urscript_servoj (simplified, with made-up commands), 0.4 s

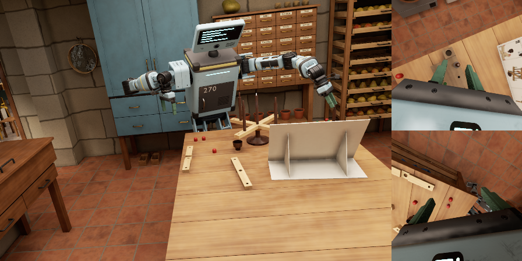R joints 12 88 26 135 99 -102 -65, 313 -394 1027, 0 0 -100, -94 -34 0, 110. L joints 123 41 -109 55 -100 65 -127, 708 475 1005, 40 28 -87, 58 -82 0, 44. Torso joints 437. Base. Camera 2060 -695 1567, -90 23 -36, 29 95 -11
right: servoj([0.2101, 1.5280, 0.4535, 2.3533, 1.7262, -1.7833, -1.1336])
right: rq_move(0)
left: servoj([2.1544, 0.7222, -1.9090, 0.9654, -1.7404, 1.1399, -2.2094])
left: rq_move(154)
set_torso([0.437])
set_base([0.000, 0.000, 0.0000])

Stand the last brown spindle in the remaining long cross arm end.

left: servoj([2.0542, 0.6694, -1.8961, 0.8362, -1.7277, 1.0572, -2.2566])
